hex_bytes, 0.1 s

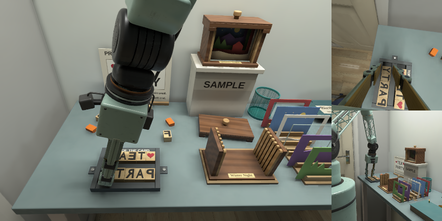R -129 422 302, -28 96 -4, -5 3 100, 46. Camera 471, 3 60 80, 100 -5 0

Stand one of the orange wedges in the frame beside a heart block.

80B8057CE800800800BC8
